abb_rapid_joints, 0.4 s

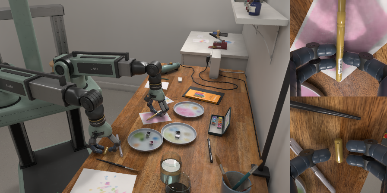R joints -31 93 167 6 -89 159, 551 166 4, 0 12 -99, -60 -79 -10, 21, tips 0 -20 129, 12 18 130, -12 18 131. L joints 41 94 43 1 -88 -24, 418 490 3, 9 6 -99, -95 -30 -10, 7, tips 0 14 129, 12 -11 131, -12 -10 131. Torso joints 452. Camera 1268 -38 639, -78 42 -47, 48 88 -1
T_ROB_R: MoveAbsJ [-31.4,93.3,167.3,6.0,-89.5,158.6], vmax, fine, tool0;
T_ROB_R: g_MoveTo 20.6;
T_ROB_R: Set_thumb [0.0,-19.6,129.3];
T_ROB_R: Set_index [11.5,18.1,130.5];
T_ROB_R: Set_middle [-11.5,18.1,130.6];
T_ROB_L: MoveAbsJ [41.5,94.3,43.5,0.9,-88.4,-23.5], vmax, fine, tool0;
T_ROB_L: g_MoveTo 7.4;
T_ROB_L: Set_thumb [0.0,13.9,129.2];
T_ROB_L: Set_index [11.5,-10.9,130.5];
T_ROB_L: Set_middle [-11.5,-10.3,131.0];
Set_torso [452.3];

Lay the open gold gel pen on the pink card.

T_ROB_R: g_MoveTo 21.0;
T_ROB_R: Set_thumb [0.0,-19.4,129.3];
T_ROB_R: Set_index [11.5,18.7,130.5];
T_ROB_R: Set_middle [-11.5,18.8,130.6];
T_ROB_L: g_MoveTo 20.3;
T_ROB_L: Set_thumb [0.0,19.0,129.2];
T_ROB_L: Set_index [11.5,-18.9,130.5];
T_ROB_L: Set_middle [-11.5,-19.3,131.0];
